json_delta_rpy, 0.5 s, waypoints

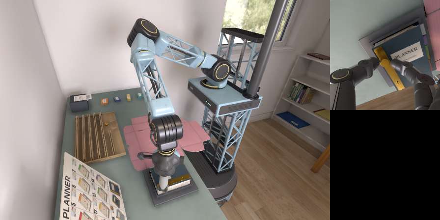R 550 453 85, -3 -4 -100, -47 -88 5, 23, tips 0 -24 175, 30 124 157, 0 22 178, -30 125 157. Base. Camera 728 865 717, -31 -78 -55, -94 35 3

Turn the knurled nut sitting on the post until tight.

{"arm": {"position": {"x": -0.6, "y": -0.3, "z": 0.3}, "rotation": {"roll": -0.1, "pitch": 0.0, "yaw": 2.5}, "grip": 0.14, "thumb": {"thumb_x": 0.0, "thumb_y": 1.0, "thumb_z": 0.0}, "index": {"index_x": 0.0, "index_y": 0.9, "index_z": -0.6}, "middle": {"middle_x": 0.0, "middle_y": -2.0, "middle_z": 0.0}, "ring": {"ring_x": 0.0, "ring_y": -0.7, "ring_z": 0.0}}}
